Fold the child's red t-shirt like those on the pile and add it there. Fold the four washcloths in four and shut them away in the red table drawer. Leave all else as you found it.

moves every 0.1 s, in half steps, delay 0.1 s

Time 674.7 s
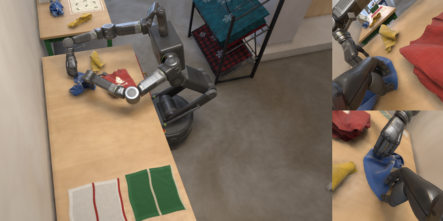C552 R355896641501600498521498402030t515524624i521569625m504569625r488570622l472573609e414845701 L389896613499600502535502407030t515476624i521430625m504430625r488430621l472428609e465855557

R504508500 L502506499
L503504501
hold
Rm499501500
Rt501500500
hold
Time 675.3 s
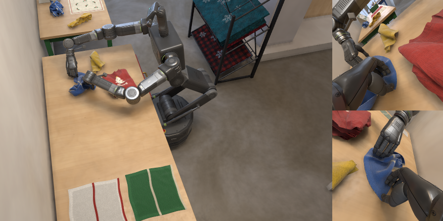C552 R355897641501600498521498402030t514524624i521569625m504570625r488570622l472573609e414846700 L389897613499600502535502407030t515476624i521430625m504431625r488430621l472428609e465856557

R504500502501500502500
R503502501503500501500t501500501 L503502501
R503504501503500501500t501503500i500499500m500499500r500496500l500495500 L503504501t500496499i500501500r500504500l500504500
R504504500503500501500t502514497i500493499m501496499r500495500l500494500 Lt501487497i500506499m500503499r500505500l500506500
Rt503525492i500487497m501493498r500495500l500494500 Lt502478494i500510498m500505499
Rt502523492i500488497m500493498r500496500 Lt502478493i500511497m500506498r500503500
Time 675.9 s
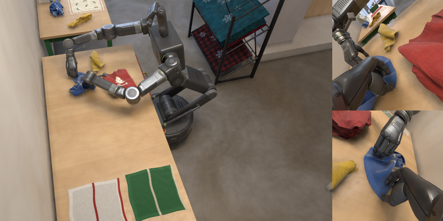C552 R355897640500600500522500402026t515527624i521567625m504568625r488567622l472569609e414846700 L389897613499600502535502407025t515472623i521432625m504431625r488433622l472431609e465856557

Rt501510497i500494498r500496500l500497500 Lt501488496i500507498m500504499r500503500l500502500
Rt500500501i500498500m500498501l500497500 Lt500496499i500504499m500503500r500503500l500503500
Rt499497502i500499500r500497500l500497500 Lt500500501i500503500r500503500l500503500
Rt500500501i500497500m500499501l500497500 L502500499t501494498i500506499m500503500
Rt500500501m500499500r500497500l500497500 Lt501494498m500503500r500503500l500502500
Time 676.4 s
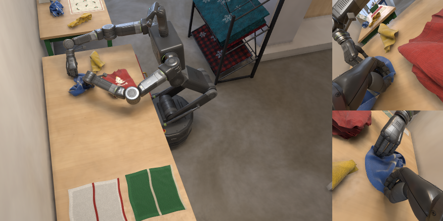C552 R356898640500600500522500402003t516543620i521559623m504561624r488561622l472562609e414846700 L389898613499600502535503407003t516457620i521439624m504438623r488438621l472436609e465856557

Rt500506498i500494499m500497500 Lt502489495i499509497m500505499r500503500l500503500
Rr500498500l501498500 Lt501490496
Rt501514494i499490497m500495499r500498500 Lt503481491i499514495m500507498r500502500
Rm500495499r500498500l500498500 Lt503479489i500515494m500507498
Rt503522489i499485494m500493498r500498500l500498500 Lt504477488i500517494m500508498r500502500l500501500
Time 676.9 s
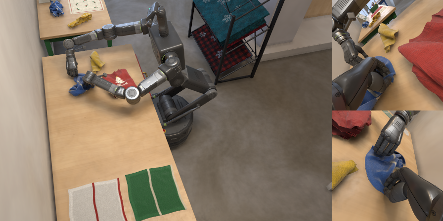C552 R356898640500600500522500402000t516544621i520558624m504557623r488557622l473559609e414846700 L389897613499600502535503406000t516455620i520440624m504440624r488441622l472439609e465856557

R502500503t503522489r500498500l500498500 Lt504477487r500502500l500502500
Rt503525487i500482493m500494498r500498500l500498500 Lt504476487i499518493m501508497r500503500
Rt503525486i499481493r500498500l500498500 Lt504475487i499519493m501509497r500503500l500502500
Rt503525485i499480492m501493497r500498500l500498500
Rt504526485i498480492m501493497r500497500l500498500 Lt503475486r500503500l500502500
